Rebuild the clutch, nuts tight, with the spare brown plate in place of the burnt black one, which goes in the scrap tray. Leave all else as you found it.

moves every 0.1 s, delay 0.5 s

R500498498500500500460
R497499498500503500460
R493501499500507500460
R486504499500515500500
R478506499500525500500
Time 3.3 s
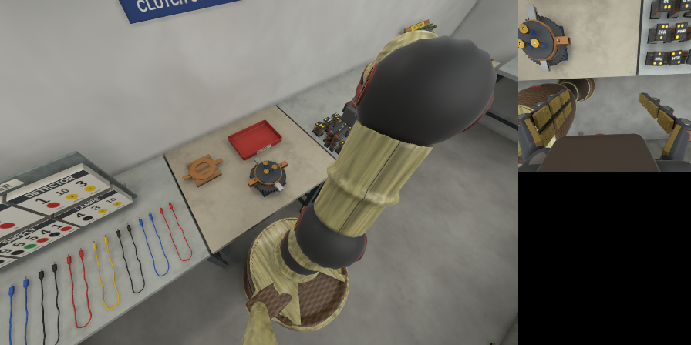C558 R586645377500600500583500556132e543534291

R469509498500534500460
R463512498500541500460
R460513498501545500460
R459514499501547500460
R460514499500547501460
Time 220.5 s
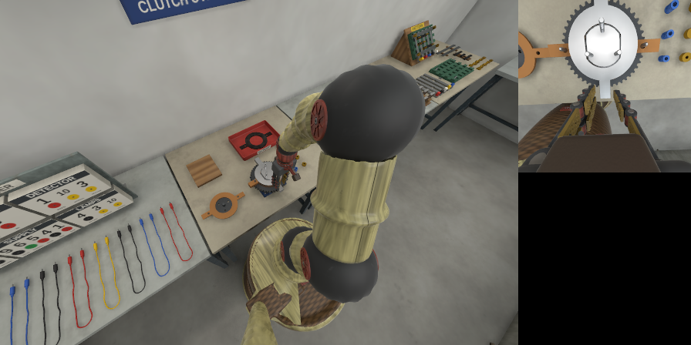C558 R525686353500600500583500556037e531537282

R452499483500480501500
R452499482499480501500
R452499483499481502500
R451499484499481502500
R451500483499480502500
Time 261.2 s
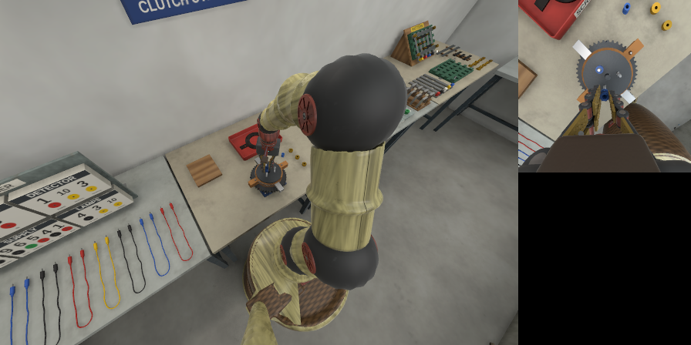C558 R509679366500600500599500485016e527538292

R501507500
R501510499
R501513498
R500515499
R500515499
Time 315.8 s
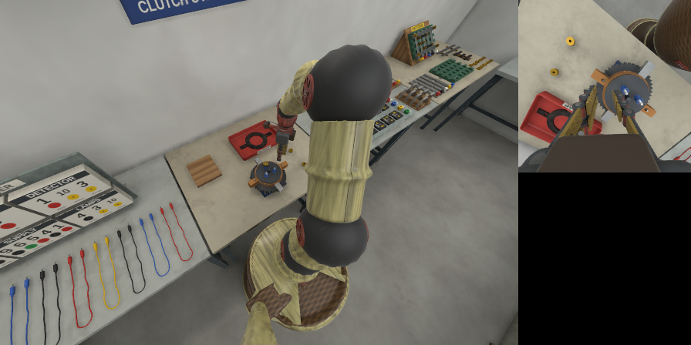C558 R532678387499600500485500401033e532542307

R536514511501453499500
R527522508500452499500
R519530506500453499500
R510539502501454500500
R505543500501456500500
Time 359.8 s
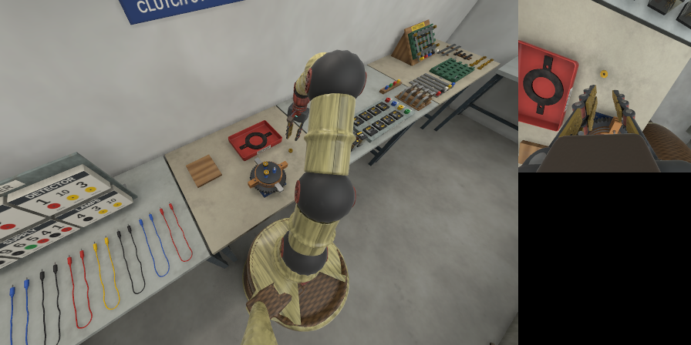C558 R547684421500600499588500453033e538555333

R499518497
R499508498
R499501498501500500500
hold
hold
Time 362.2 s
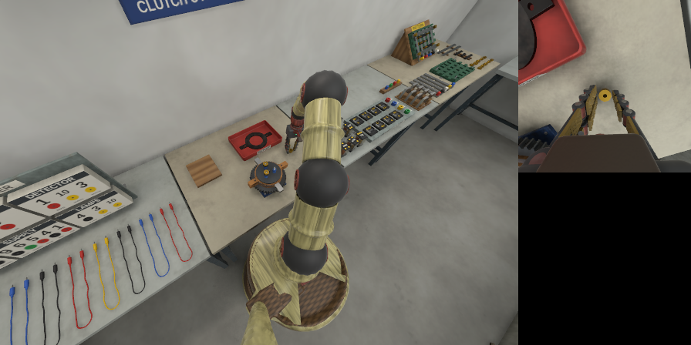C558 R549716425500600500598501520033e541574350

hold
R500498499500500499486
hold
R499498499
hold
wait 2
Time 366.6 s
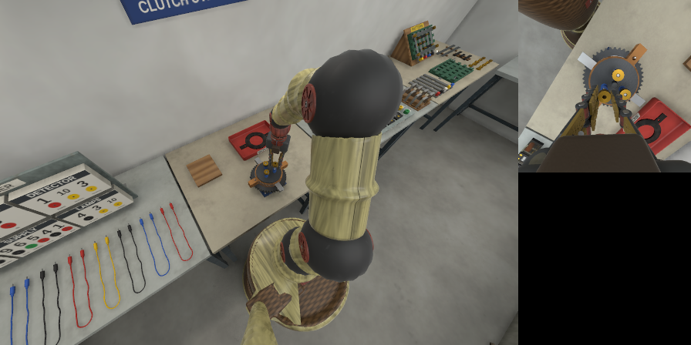C558 R520680373500600500404500528025e529539297

R501505499
R501506499
R501506499
R500506499
R500506498
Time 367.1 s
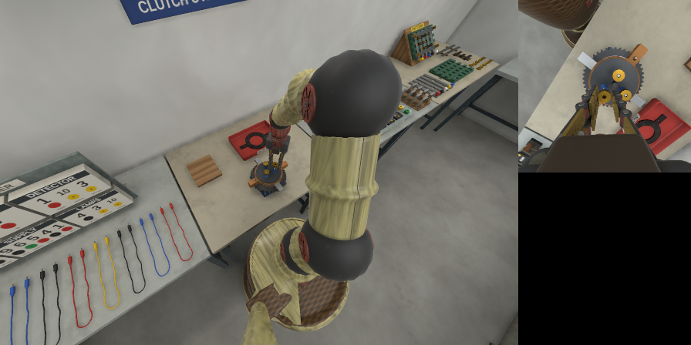C558 R520680373500600500404500527025e529540298

R500503498
hold
hold
R501499498500524500500
R500499498500547500500
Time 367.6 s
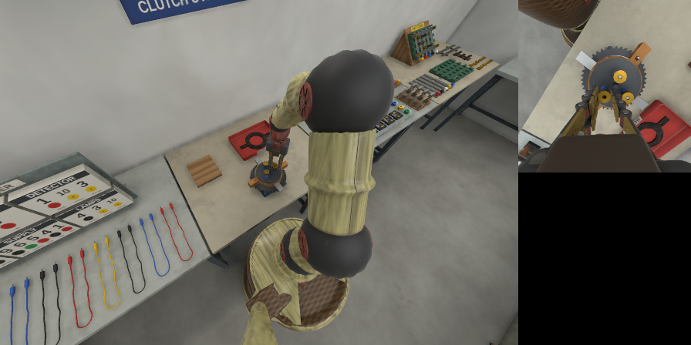C558 R520685373500600500404500527025e529541300

R501499498500556500500
R501499498500557500500
R501499498500557499500
R501499498500557499500
R501499498500557500500
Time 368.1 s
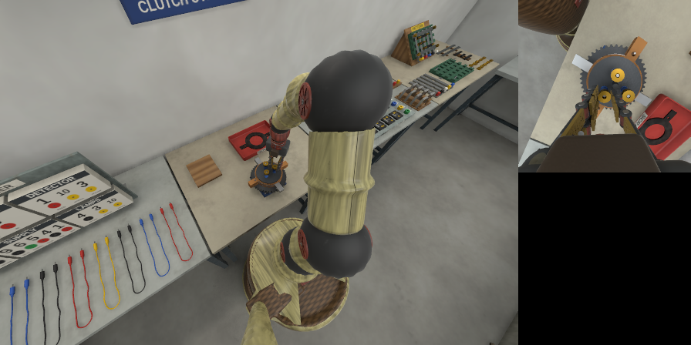C558 R520685373500600500418500557025e529541300

R501499498500557500500
R501499497500557500500
R501499497500558500500
R500499497499558500500
R500499497499557500500
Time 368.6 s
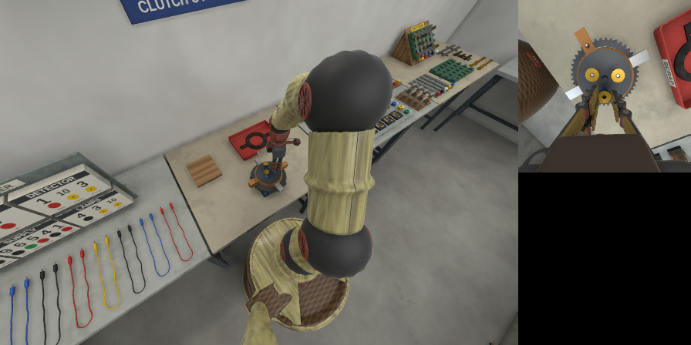C558 R520685373500600500507500600025e529541300

R500499497500557500500
R500499497500557500500
R500499497499557500500
R500499497499557500500
R499499497499558500500
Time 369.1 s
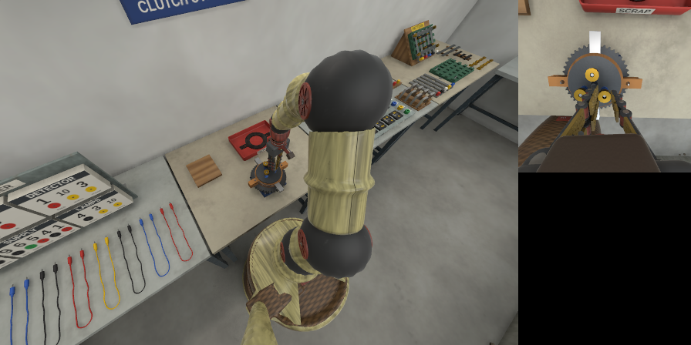C558 R520685373500600500585500553025e529541300

R499499497500558500500
R499499497500557500500
R499499498499557500500
R499499498499557500500
R499499498500557500500
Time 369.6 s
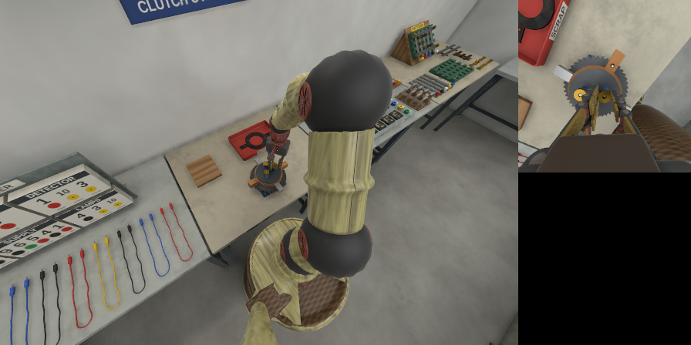C558 R520685373500600500583500444025e529541300

R499499498500557500500
R499499498500557500500
R499499499500558500500
R499499499500554500500
R499499499500534500500
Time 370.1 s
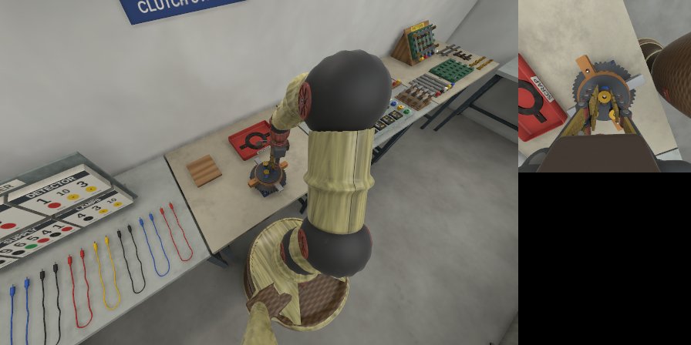C558 R520685373500600500504500400025e528541301

R499499499500513500500
hold
hold
R499499499500499500510
R499499499500496500505
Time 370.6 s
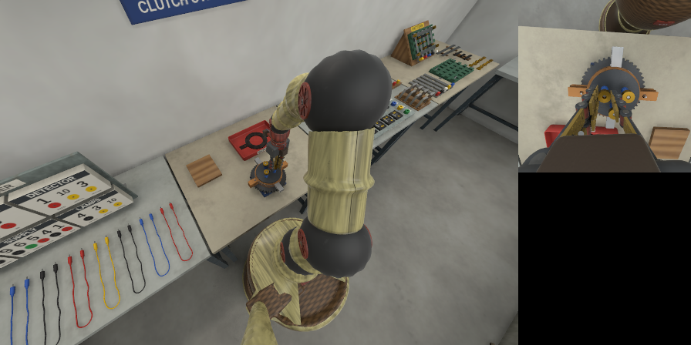C558 R520685373500600500417500444025e529541301

R499499499500491500500
R499499499500484500500
R499499499500468500500
R500499499500453500500
R501499499500446500500
R501498498499445501500
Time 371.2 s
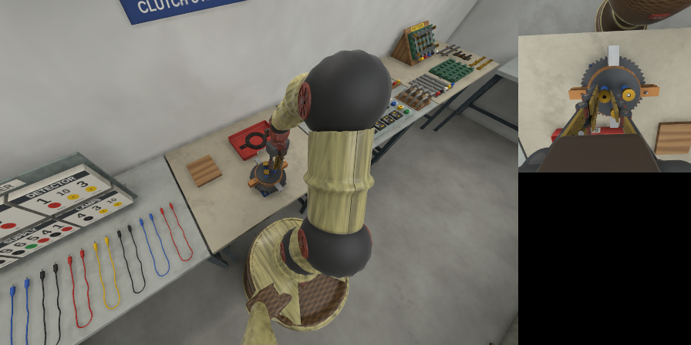C558 R520685373500600500418500442025e528541301

R501498499499444501500
R501499499500444500500
R500499499501444500500
R500498499500445500500
R500498499500445500500
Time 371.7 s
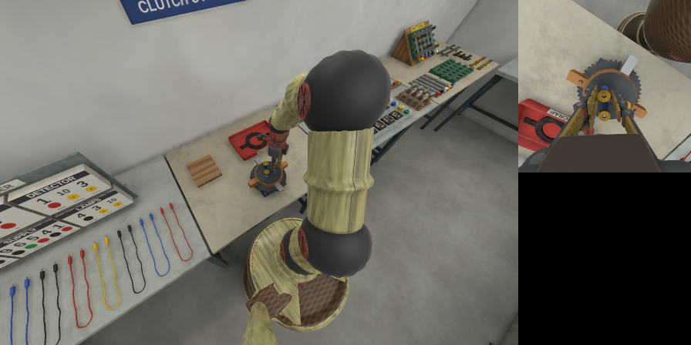C558 R520686373500600500469500405030e529541301

R500499499500445501500
R501499499500444501500
R501498499500444500500
R500498499500445500500
R500499499500445500500
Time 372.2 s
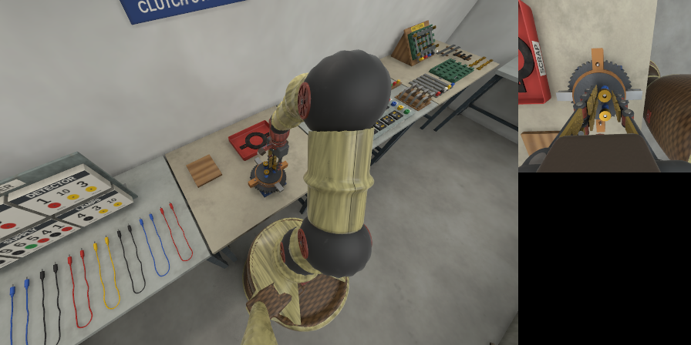C558 R520685373500600500572500431030e529541301

R500499499500444500500
R500499499500444500500
R500498499500445500500
R501498499500445500500
R501499499500444501500
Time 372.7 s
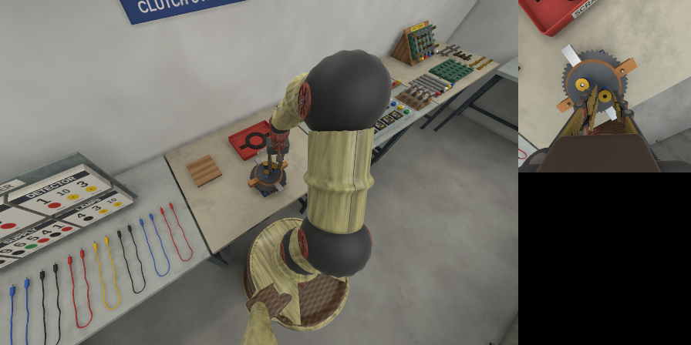C558 R520685373500600500597500526030e529541301

R500499499500444501500
R500499499500445500500
R500498499500445500500
R500498499500445500500
R501498499500444501500
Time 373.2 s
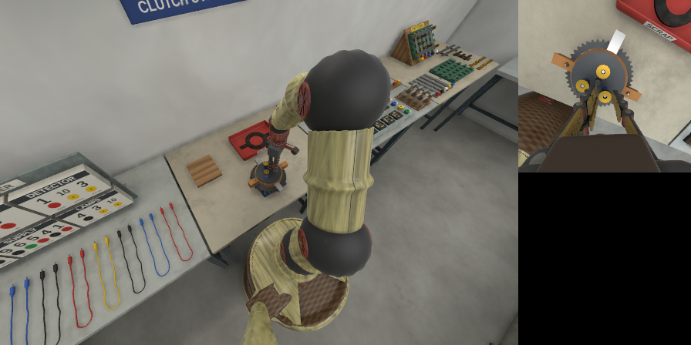C558 R520685373500600500528500596030e529541301

R501499499500444501500
R500499499501448501500
R500499499501467500500
hold
hold
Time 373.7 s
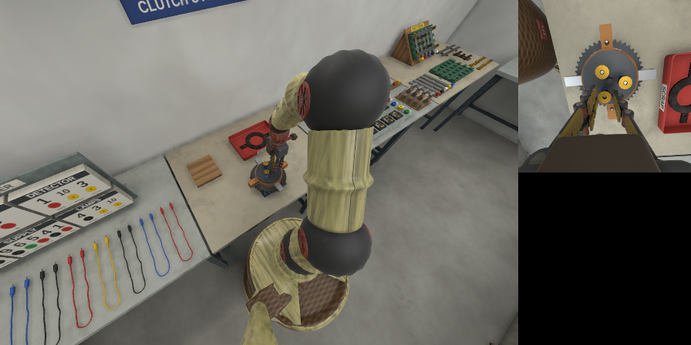C558 R520685373500600500432501574030e529541301

hold
hold
hold
hold
hold
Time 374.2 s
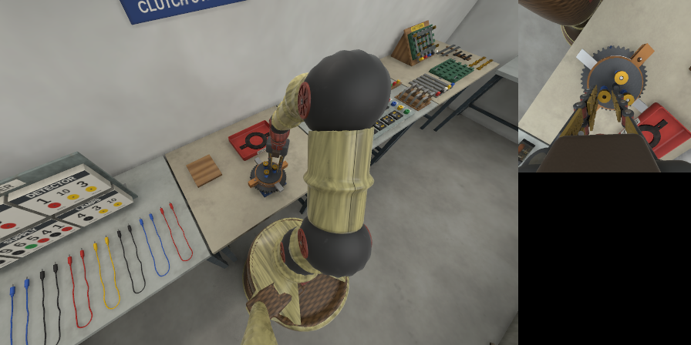C558 R520686373500600500402500522030e529541301

R501499499500501500489
R501499499500503500500
R500499499500509500500
R500498499500517500500
R500498498500532500500
R500498498500547500500
R500498498500554500500
R500498498500555500500
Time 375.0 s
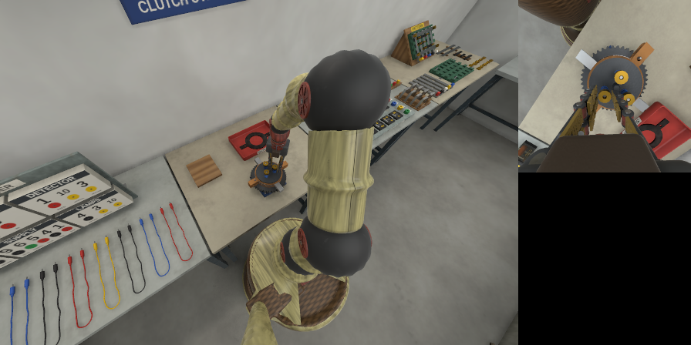C558 R520686373500600500403500526029e529541301

R500498498500555500492
R500498498500556500500
R500498498500556500500
R500498498499555500500
R500498498499555500500
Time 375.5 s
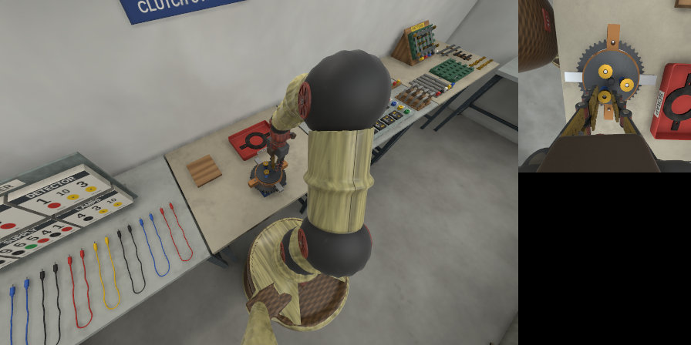C558 R520686373500600500446500584025e529541301

R500498498499556500500
R500498498499556500500
R500498498500556500500
R500498498500555500500
R500498498499555500500
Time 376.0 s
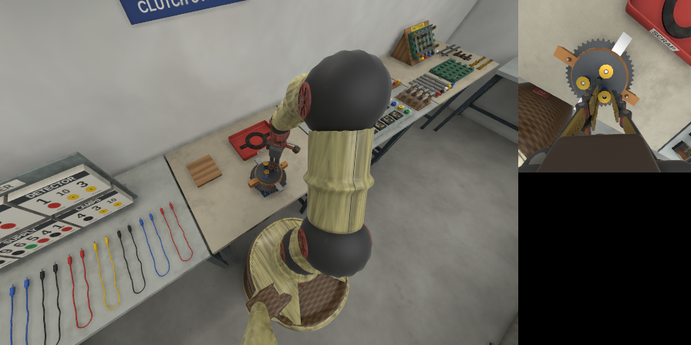C558 R520686373500600500544500590025e529541301

R500498498499556500500
R500498498500556500500
R500498498500555500500
R500498498500555500500
R500497498500556500500
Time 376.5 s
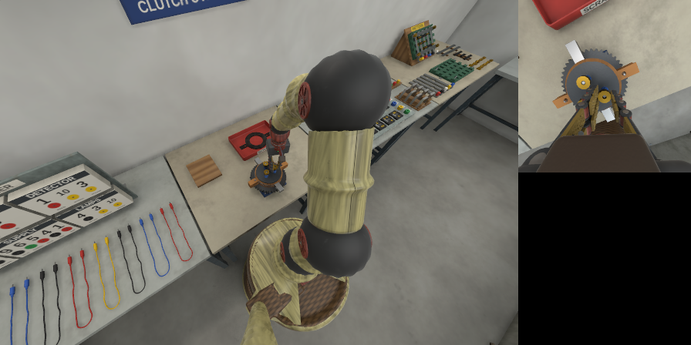C558 R520686373500600501600500509024e529541301

R500497498500556500500
R500497498500556500500
R500497499499555500500
R500497499499555500500
R500497499500556499500
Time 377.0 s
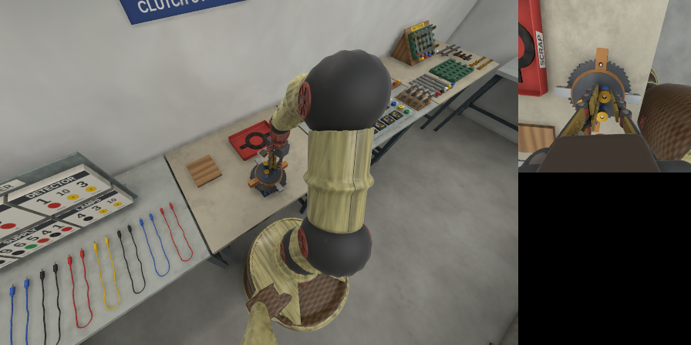C558 R520686373500600500551500414024e529541301

R500497499500556499500
R500497499500552500500
R500497499500533500500
hold
R500497499500502500500
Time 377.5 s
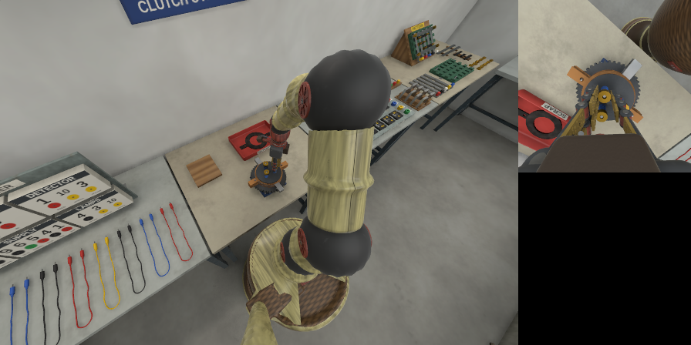C558 R520686373500600500452500412024e529541301

hold
hold
hold
hold
R500496499
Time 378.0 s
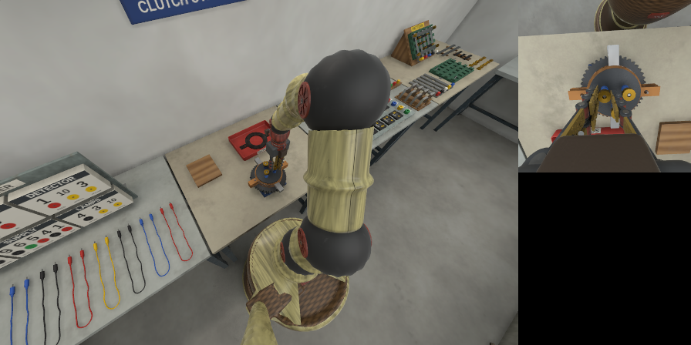C558 R520686373500600500416500446024e529541301

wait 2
R500496499500498500510
R500496499500496500505
R500496499500491500500
R500496499500484500500
R500496499500468500500
R500499498500453500500
R500499499500446500500
R500499498500445500500
R501499498500444500500
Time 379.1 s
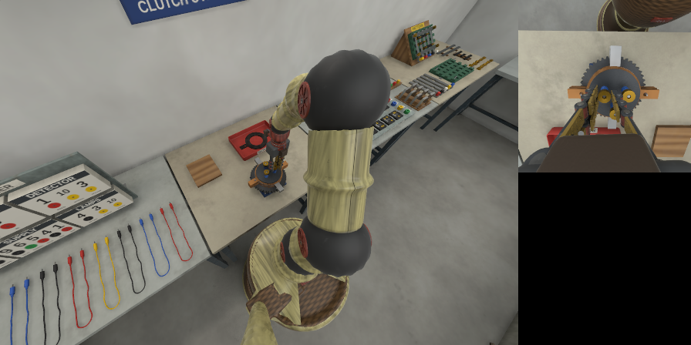C558 R520685373500600500424500435034e529541301

R501499498500444500500
R501498499500445500500
R500498499499445500500
R500498499499444500500
R500499499500444501500
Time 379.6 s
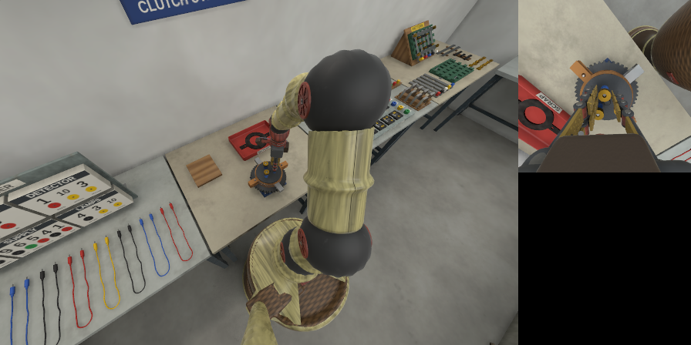C558 R520685373500600500509500400030e529541301

R501499499500445501500
R501499499500445500500
R500498499500444500500
R500499499500444500500
R500499499500445500500
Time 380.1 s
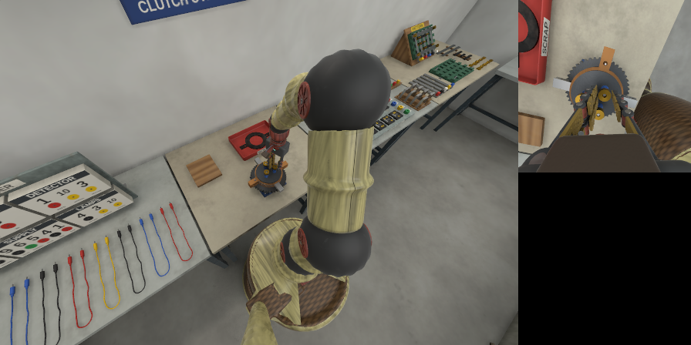C558 R520685373500600500590500457030e529541301

R500499499500445501500
R500498499500445501500
R501498499500444500500
R501498499500444500500
R500499499500445500500
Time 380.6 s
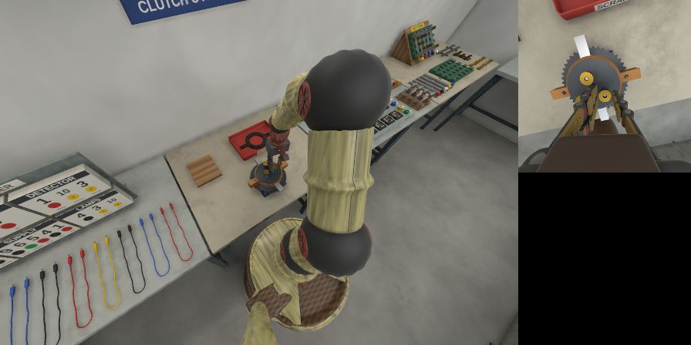C558 R520685373500600500584500554030e529541301

R500499499500445501500
R500499499500444501500
R500498499501444500500
R500498499501445500500
R500498499500445500500
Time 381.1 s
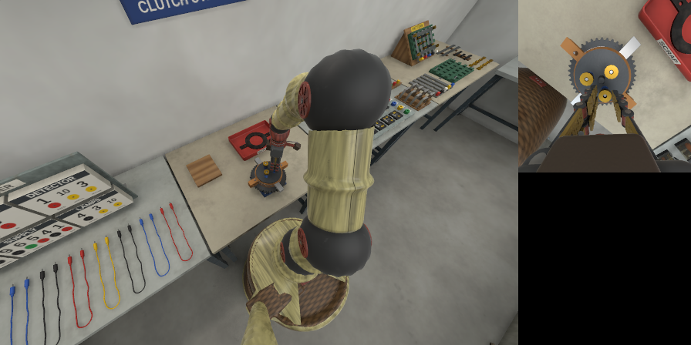C558 R520685373500600500508500600030e529541301

R501499499500448500500
R501499499500467500500
R500498499500488500500
R500498499
hold
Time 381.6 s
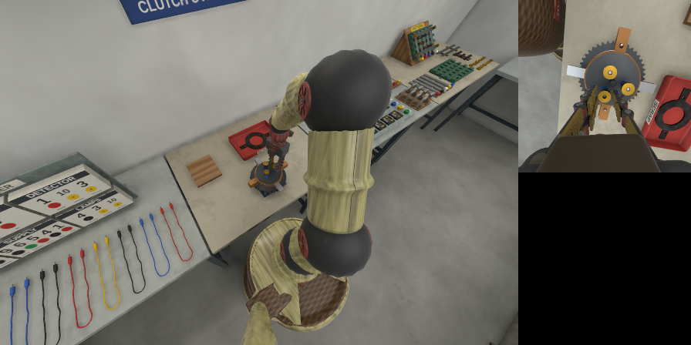C558 R520685373500600500419500558030e529541301

hold
hold
R501499499
R501500499
hold
hold
